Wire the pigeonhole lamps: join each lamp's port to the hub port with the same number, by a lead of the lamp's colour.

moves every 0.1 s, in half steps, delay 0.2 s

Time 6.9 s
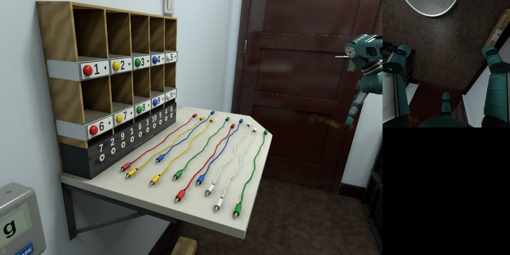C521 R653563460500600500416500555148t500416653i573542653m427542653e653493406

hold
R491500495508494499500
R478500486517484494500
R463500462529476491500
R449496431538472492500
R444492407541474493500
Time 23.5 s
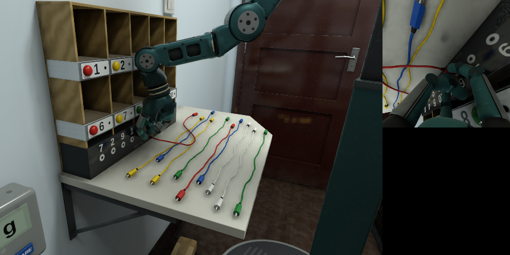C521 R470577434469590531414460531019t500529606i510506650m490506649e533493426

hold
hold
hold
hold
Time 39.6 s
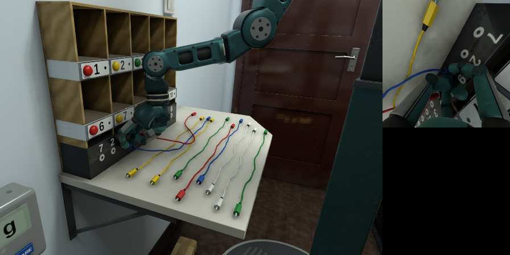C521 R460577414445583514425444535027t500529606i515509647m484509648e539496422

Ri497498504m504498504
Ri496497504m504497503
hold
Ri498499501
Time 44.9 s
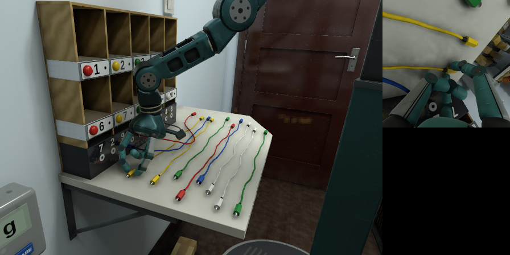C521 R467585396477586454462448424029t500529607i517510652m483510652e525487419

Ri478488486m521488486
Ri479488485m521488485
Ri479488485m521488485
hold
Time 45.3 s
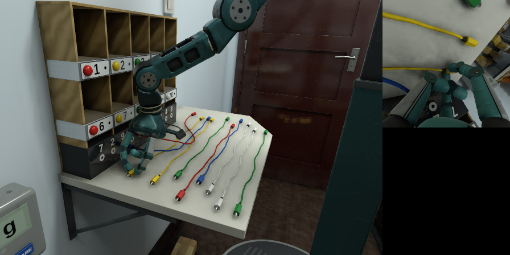C521 R467585396477586454462448424021t500529607i511506650m488507650e525487419

hold
Rt500500499
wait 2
R501498502
R501494502
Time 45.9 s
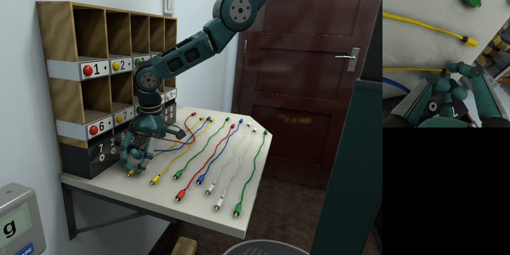C521 R467585396477586454462448424020t500529606i511506650m488507650e525487419

R500480500
R500464500500506500500
R500470504500528500500
R498482508498554501500
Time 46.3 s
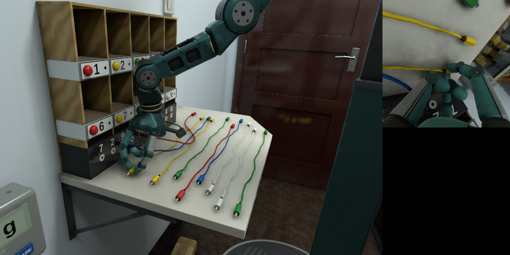C521 R467583396477586454461448424020t500529606i511506650m488507650e528489419

R498490508500568500500
R498492504503574501500
R496492500504574500500
R496492500504574500500
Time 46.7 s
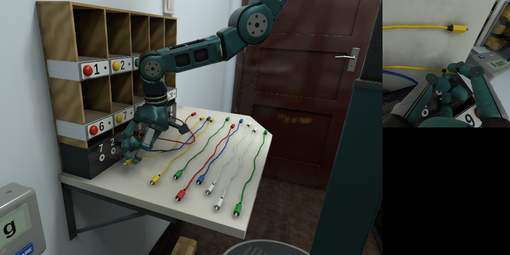C521 R466578398462586465438448441020t500529606i511506650m488507650e537495420

R494490499503574501500
R494492501499574503500
R493492504492572502500
R493494507487566501500
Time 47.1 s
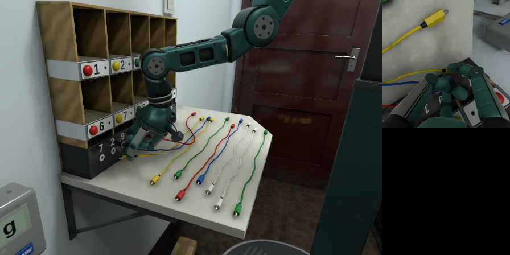C521 R465576398450586493416449482020t500529606i511506650m488507650e539495417

R491496508485552502500
R494498509486536504500
R498498504492520502500
hold
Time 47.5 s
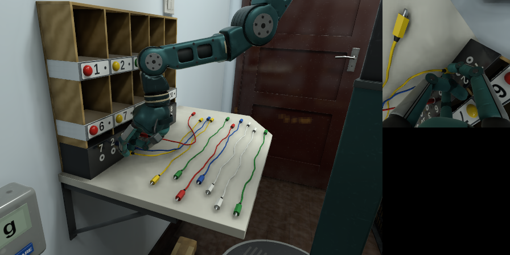C521 R463575400449586511419449527020t500529606i511506650m488507650e538495417

hold
R498500501
R497502502
R487508506512498504500
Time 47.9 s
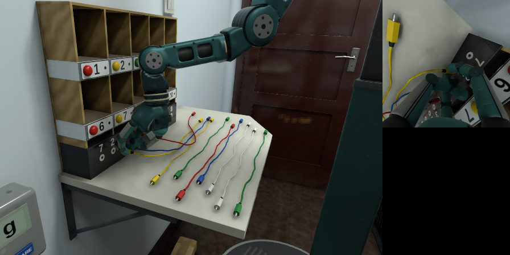C521 R463575401450586512422449536020t500529606i511506650m488507650e538495417

R476514507520498506500
R478510506515498505500
R484502505
R485500507
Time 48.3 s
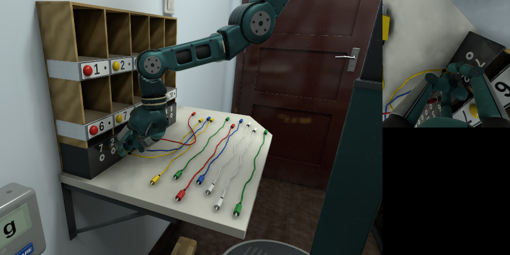C521 R460576402447583518423444531020t500529606i511506650m488507650e535493415

R485498507500500500500
R487496506
hold
hold
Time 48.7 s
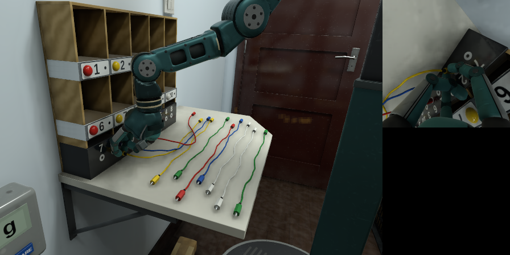C521 R457577403447582520423443529020t500529606i511506650m488507650e531490414

R488498503
R485498507
R485496507
R483496506
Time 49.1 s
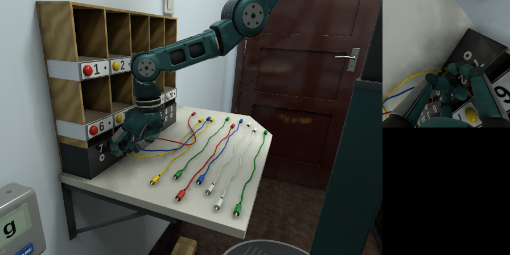C521 R457577403447582520423443529020t500529606i511506650m488507650e530490414

hold
R484498508
hold
hold
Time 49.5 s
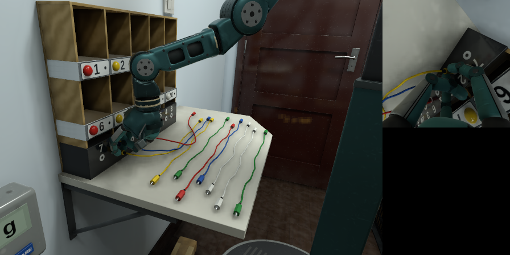C521 R457577403447583520423444529020t500529606i511506650m488507650e529489414

hold
R489498505
Rt500500501
hold
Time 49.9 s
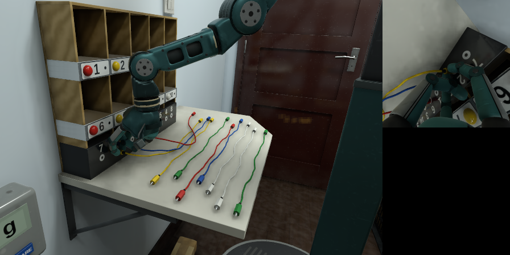C521 R456577404447582520423443529020t500529606i511506650m489507650e529489414

hold
R485498507
R481496507
R482498509
R480500510
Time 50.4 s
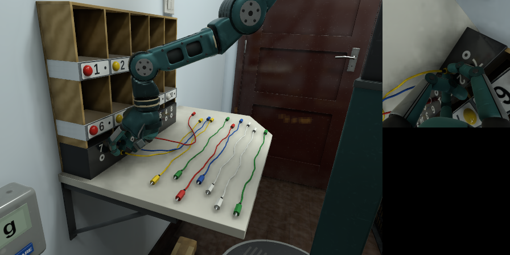C521 R456577404447583520423444529020t500529607i511506650m489507650e528488414

R482498509
R485496507
R493498504
R498498501
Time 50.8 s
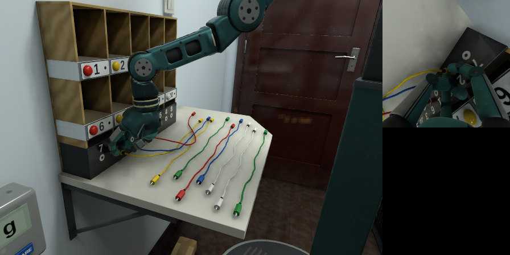C521 R456577404447583520423444529020t500529607i511506650m489506649e527488414

R501498502
hold
hold
hold
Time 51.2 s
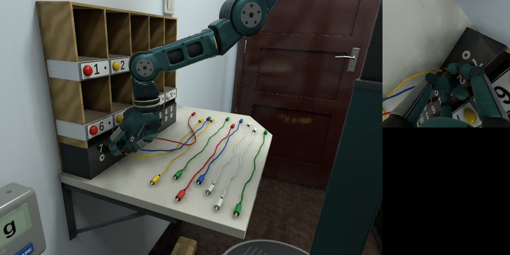C521 R456577403447582520423443529020t500529607i511506650m489506650e530490414

Ri496498497m503498497
Rt500500499i511506498m489506498
hold
Ri510506497m490506497
R500500500i504502502m497502502
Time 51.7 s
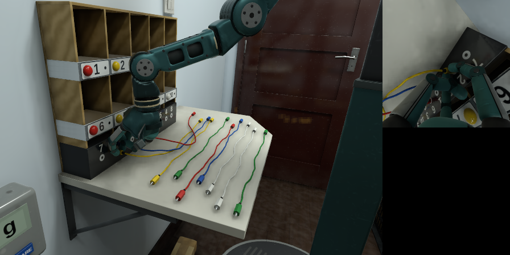C521 R456577404447582520423443529023t500529606i513507649m487507649e530490414

Rt500500501i499499504m502499504
Ri495497504m505497504
Ri496498503m504498503
Ri497498501
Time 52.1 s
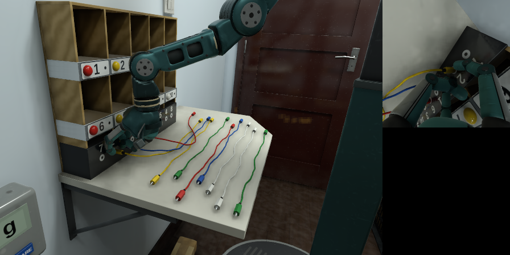C521 R456577404447582520423443529036t500529606i522512650m479512649e530489414

hold
hold
R518482491
R540464485500494500500
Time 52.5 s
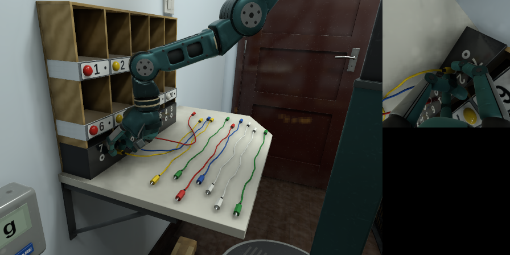C521 R456577404447582520423443529030t500529607i517510652m482510652e530489414

R562462486496472500500
R574464490494450501500
R571474494498434501500
R559486497503426501500
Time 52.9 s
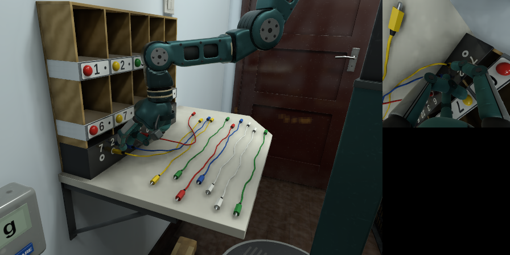C521 R465570401444582510420443519030t500529607i517510652m482510652e542497417

R547496497506422501500
R542502495508420502500
R542506495510420501500
R542510495509422499500
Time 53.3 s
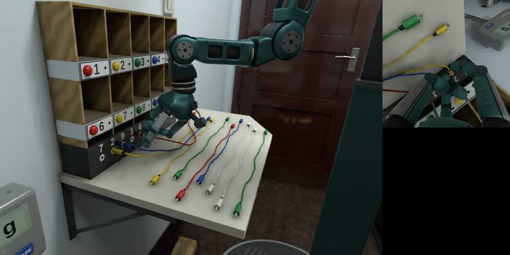C521 R478567399446582481423443473030t500529607i517510652m482510652e557503423

R544518494506422499500
R547526492503424498500
R546532491498442497500
R543536490492462495500
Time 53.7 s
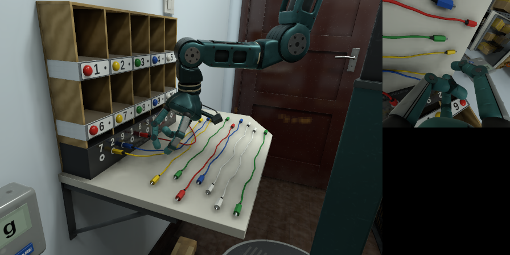C521 R488570397465584458452446431030t500529607i517510652m482510652e563504425

R528526492493480497500
hold
R502500499500498500500
hold
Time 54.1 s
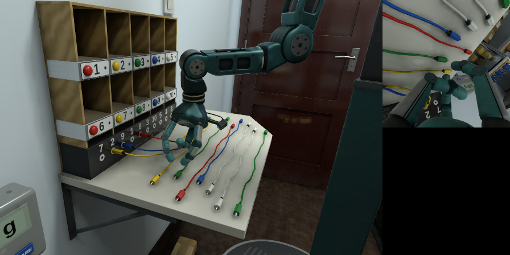C521 R496576395479583448469444423030t500529607i517510652m482510652e565505426

hold
R500516504505500497500
R501532509510500496500
R500538504508500498500
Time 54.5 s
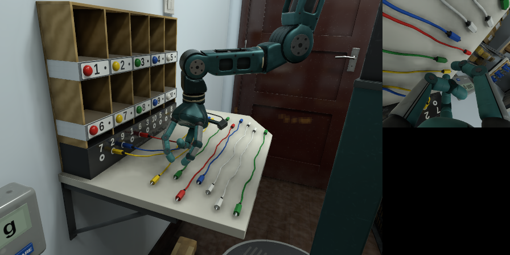C521 R496576395480583448470444423030t500529607i517510652m482510652e565505426

R501538502
R500528500
R501514502
R500506500
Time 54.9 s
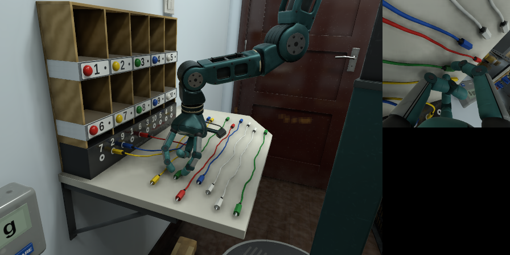C521 R496585396481586452469448420030t500529607i517510652m482510652e562504425

Rm501500500
hold
Ri499500501m501499501
hold
R503500501m501499501
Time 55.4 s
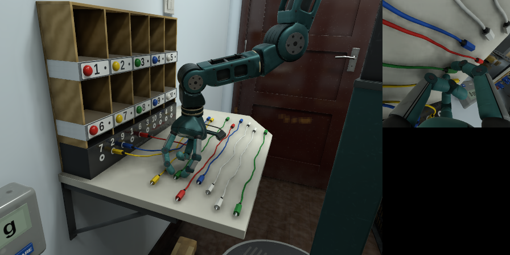C521 R496585396481585452469448420030t500529607i517510652m483510652e561504425

R503498501
hold
R500498500i500500499m500500498
Rm499501498
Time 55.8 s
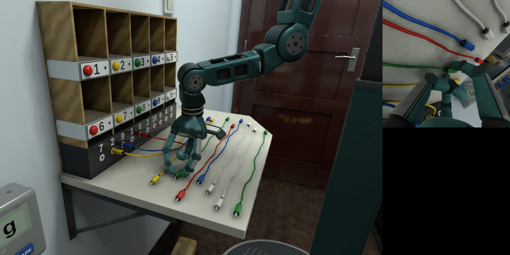C521 R496585396481586452469448420029t500529607i517510653m483510653e562504425

hold
Rm499500500
Rm500500501
hold
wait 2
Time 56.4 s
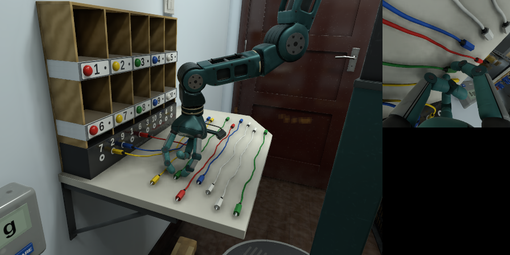C521 R496585396481586452469448420029t500529607i517510652m483510652e562504425

hold
Ri482490492m517490493
Ri479488487m522488487
Ri479488486m521488486
Ri480488485m521488485
hold
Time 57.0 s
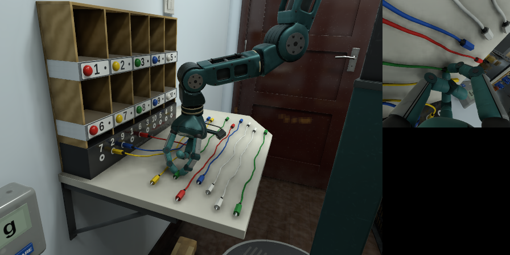C521 R496585396481586452469448420020t500529607i511506650m489506651e562504425

hold
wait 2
Rt500500499
hold
hold
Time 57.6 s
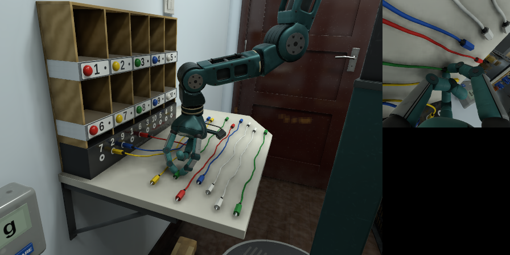C521 R496585396481586452469448420020t500529606i511506650m489506651e562504425

hold
R500496500
R500480500
R500464504500502500500
R500460535503520501500
R500462568504540502500
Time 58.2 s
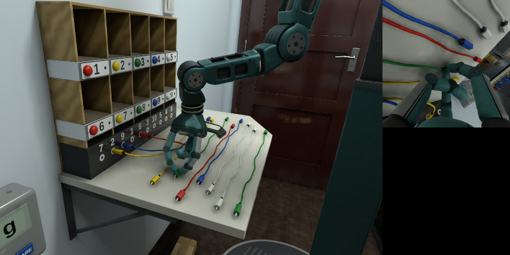C521 R496583396481586452469448420019t500529606i510506649m489506651e562504425

R499466578502556503500
R497470572497566502500
R495476561493570500500
R492482556493572500500
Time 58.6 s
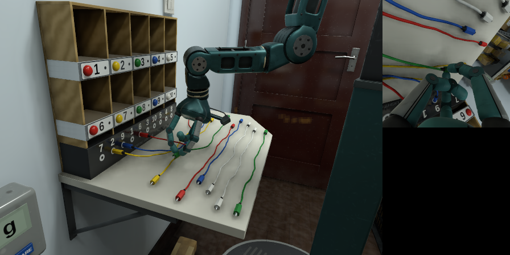C521 R495575408468586460450449430019t500529606i510506649m489506651e569505428

R489486554493572497500
R485490552494570494500
R477494554495570491500
R469500557495570489500
